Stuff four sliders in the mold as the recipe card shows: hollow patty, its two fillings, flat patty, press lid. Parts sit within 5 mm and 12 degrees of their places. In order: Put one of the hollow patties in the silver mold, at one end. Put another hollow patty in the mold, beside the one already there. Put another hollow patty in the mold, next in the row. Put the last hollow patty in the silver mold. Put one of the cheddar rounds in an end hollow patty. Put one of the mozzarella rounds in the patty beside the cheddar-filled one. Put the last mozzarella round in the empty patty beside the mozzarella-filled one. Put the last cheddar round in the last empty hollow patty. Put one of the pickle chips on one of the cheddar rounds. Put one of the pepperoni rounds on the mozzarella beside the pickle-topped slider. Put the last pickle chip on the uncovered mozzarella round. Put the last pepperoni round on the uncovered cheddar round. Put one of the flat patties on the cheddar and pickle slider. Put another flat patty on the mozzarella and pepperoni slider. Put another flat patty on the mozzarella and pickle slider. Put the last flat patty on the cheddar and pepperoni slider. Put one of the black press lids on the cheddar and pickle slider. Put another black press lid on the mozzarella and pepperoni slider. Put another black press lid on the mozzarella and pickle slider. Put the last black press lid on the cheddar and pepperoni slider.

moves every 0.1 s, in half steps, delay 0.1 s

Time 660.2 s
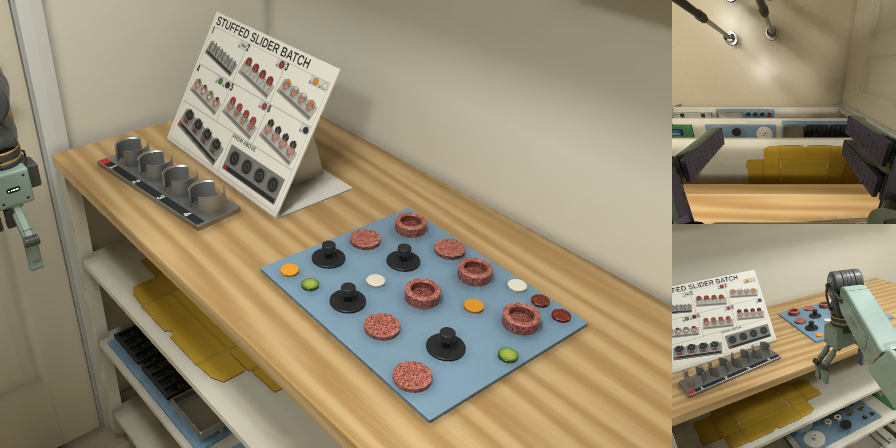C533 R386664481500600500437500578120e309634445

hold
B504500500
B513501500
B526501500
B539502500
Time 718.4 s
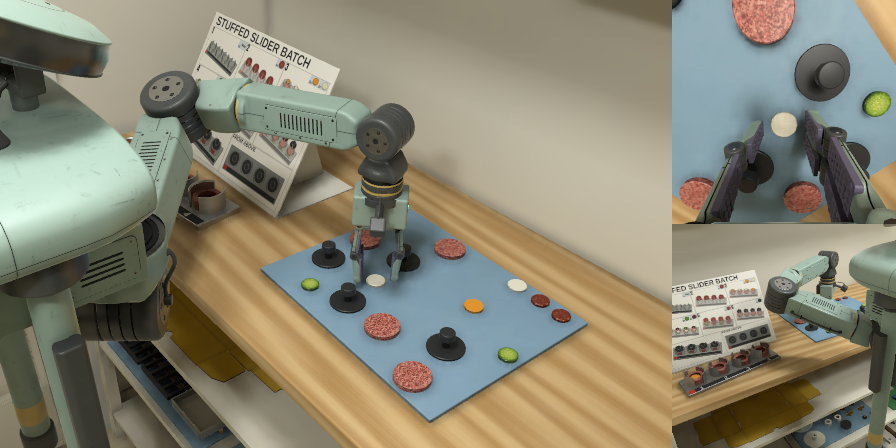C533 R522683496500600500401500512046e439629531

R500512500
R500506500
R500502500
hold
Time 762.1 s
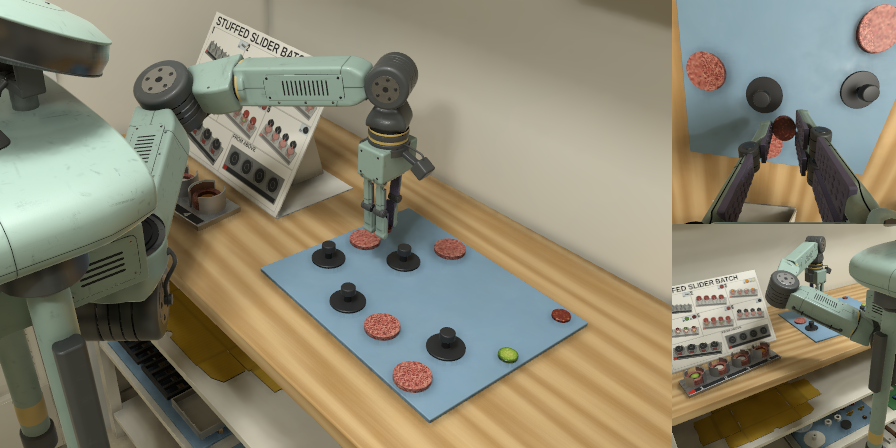C533 R522667510501600501430502429025e438624529

R393498548
R393500552
R393500556
R395500558
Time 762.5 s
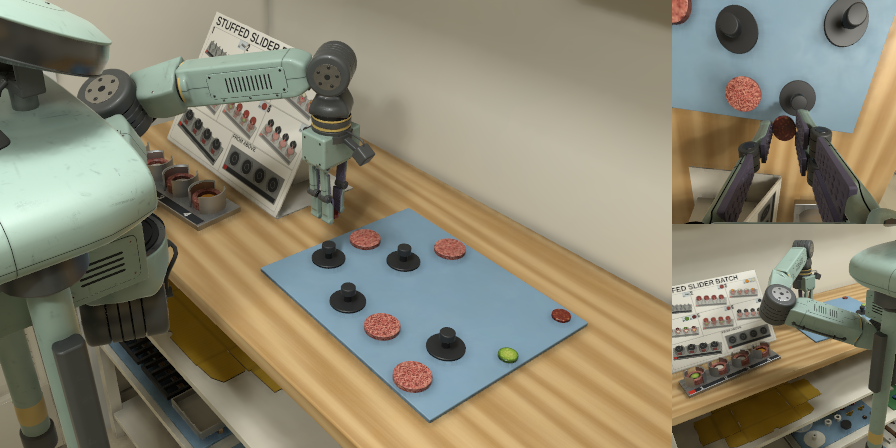C533 R500667521501600501430501429025e415628529

R399502560e403508467
R399502566e407494455
R399502568e417500457
R405502567e427500457
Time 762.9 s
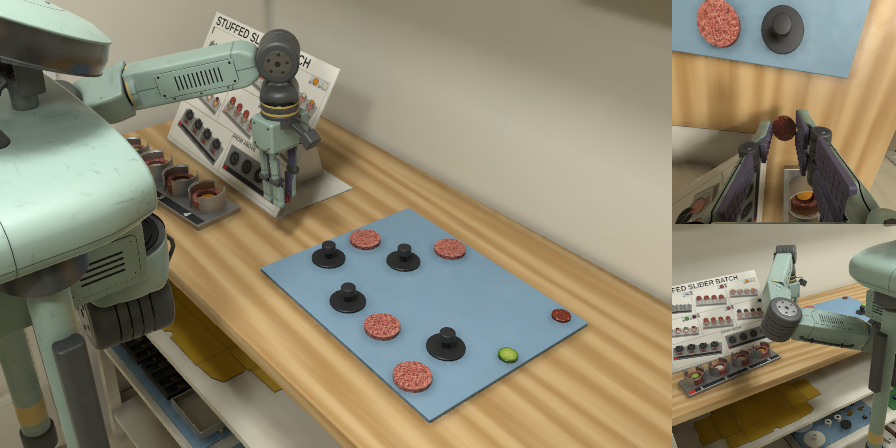C533 R479667533501600501430501429025e394630522

R407502569e437492455
R405502573e445498459
R407502573
R409504573e462504469
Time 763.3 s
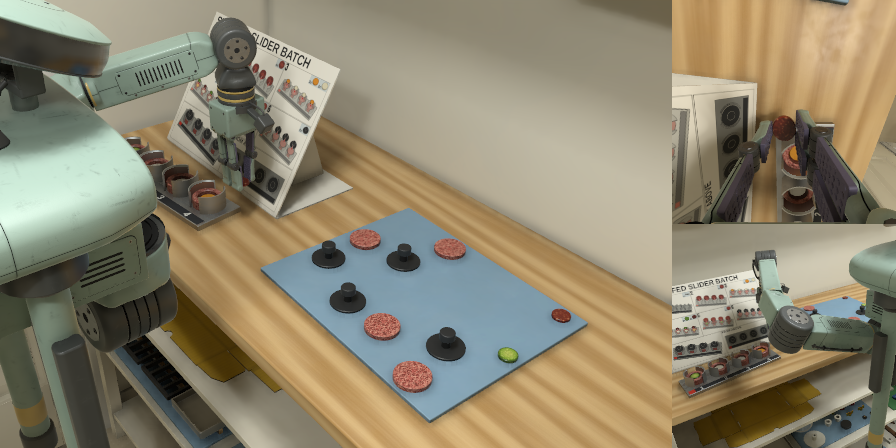C533 R459667548501600500430501429025e381631514

R409504571e467490466
R407502571e474492472
R405500573
R405504575
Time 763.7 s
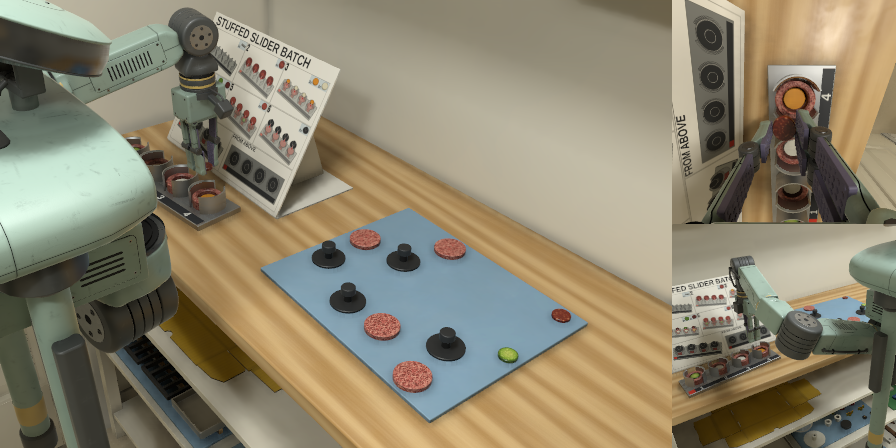C533 R441668563501600500430500429025e374631508

R409504573
R409508571
R413512567
R435516551
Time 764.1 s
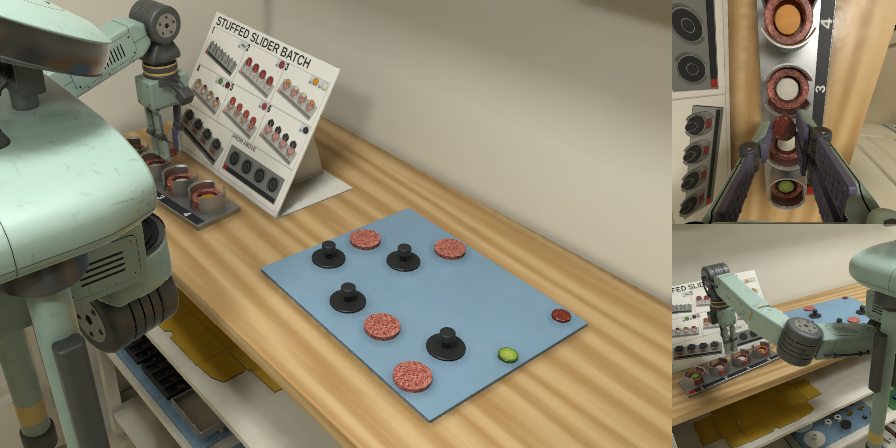C533 R421669578501600500430500429025e371634507

R460516533
R484510516
R496504506
hold
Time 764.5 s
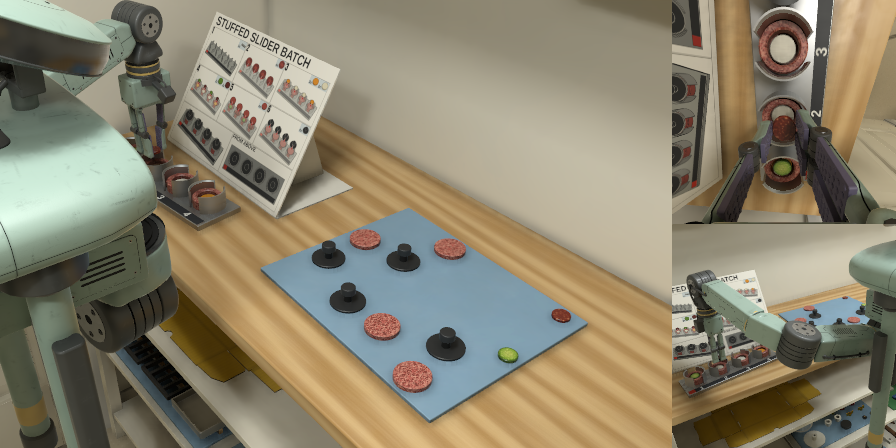C533 R414672584501600500430500429025e371636508

hold
R502508500e502492500
R502514500e500490496
R502516500e500490496
R500512500500500500500e500490496
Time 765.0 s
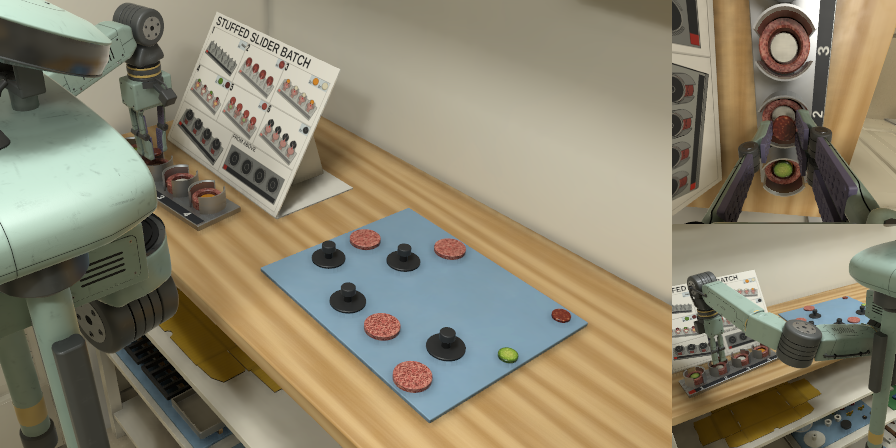C533 R414673584500600500430500429025e371635507

R500510500e500494498
R500506500500500500520
hold
hold
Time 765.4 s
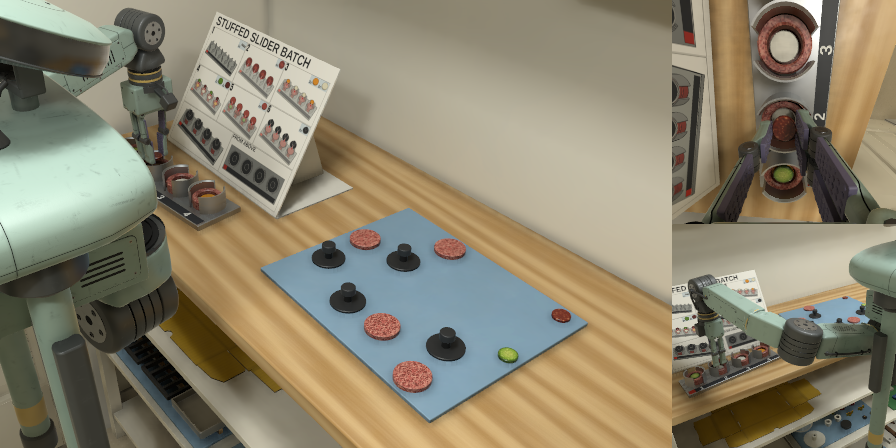C533 R414675584500600500430500429026e371634507

hold
hold
hold
hold
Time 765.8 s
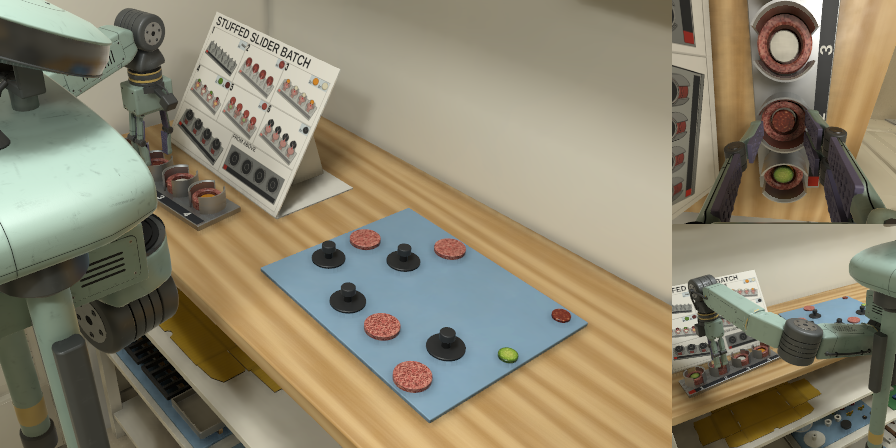C533 R414675584500600500430500429046e371634507

hold
R504484496
R514470488
R541470465
R569482443
R583492431
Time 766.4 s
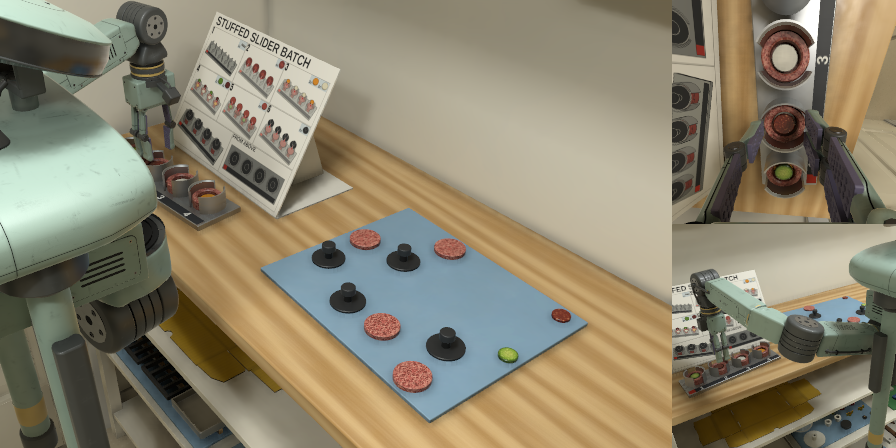C533 R418671581500600500430500429046e371631506

R585498429
R587500427
R589502425
R589502427
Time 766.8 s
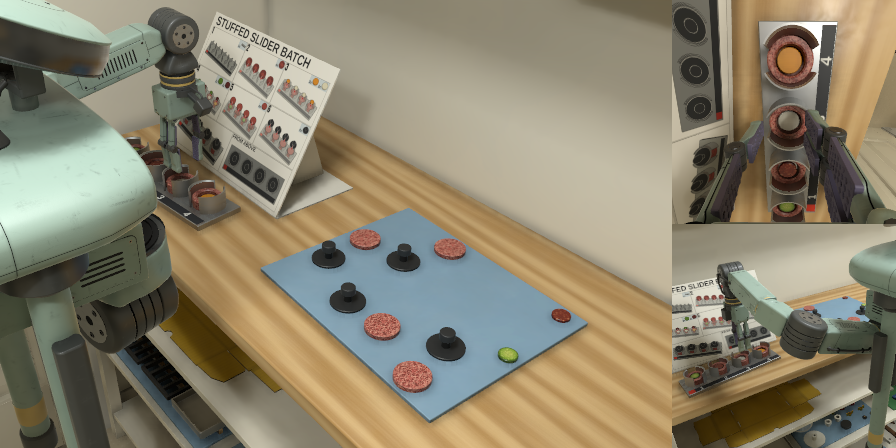C533 R435670566500600501430500429046e372629504

R587502427e522478510
R589500427e524494522
R587500427e529510534
R587502429e537506535
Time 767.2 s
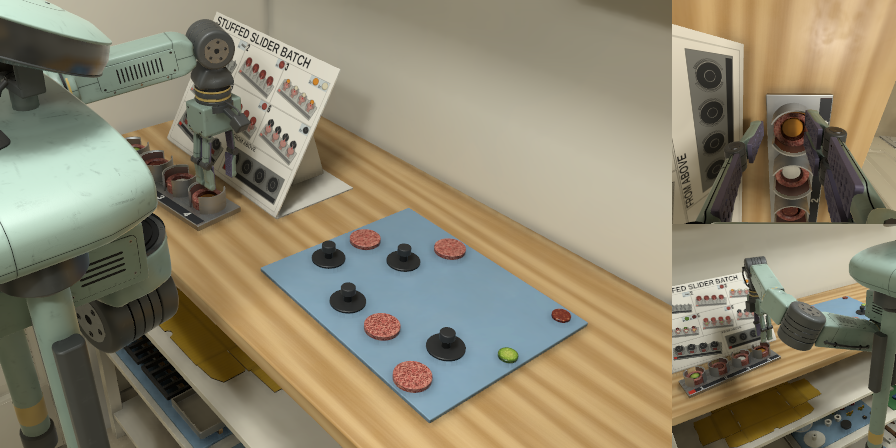C533 R453670551499600501430500429046e376625507

R585502429e542488527
R587500425e551496537
R587500427e557508545
R585502429
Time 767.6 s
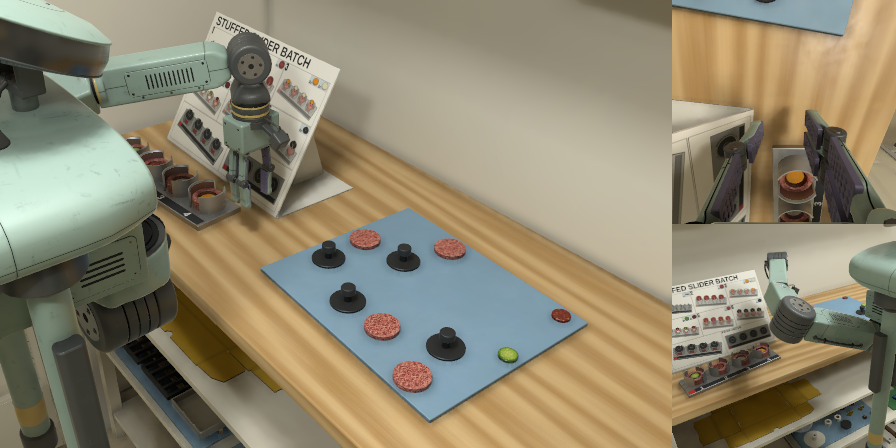C533 R470670536499600501430500429046e384625514

R587502427
R587500427e579490535
R587502427e587506541
R587502429
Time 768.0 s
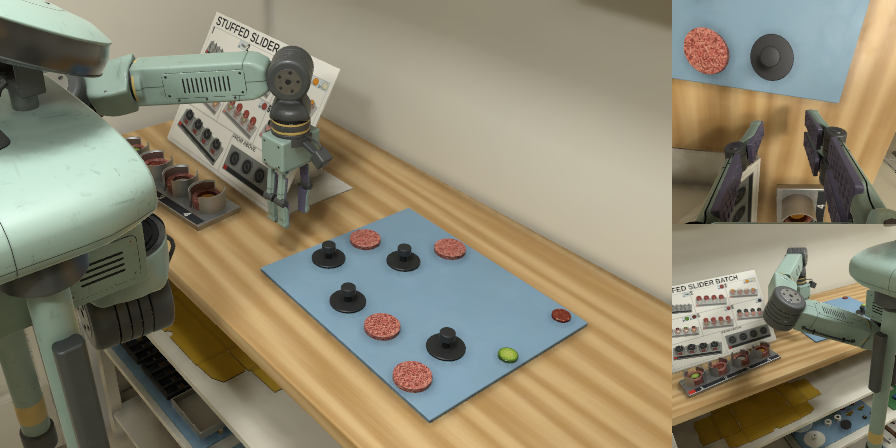C533 R488671521499600501430500429046e399623521

R587502429e596500529
R587500427e604508528
R585502429
R585502429e608502510
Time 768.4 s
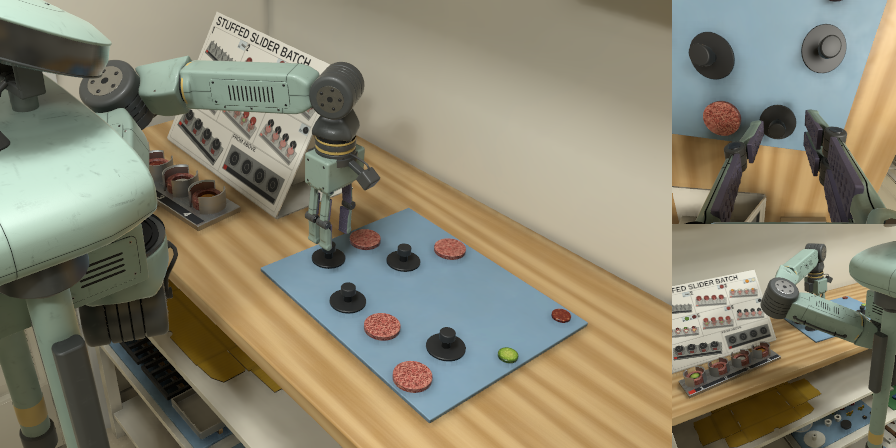C533 R506671506499600501430500429046e420624528

R585500429e612512506
R587502427e612506496
R587502429
R585500429e606504480
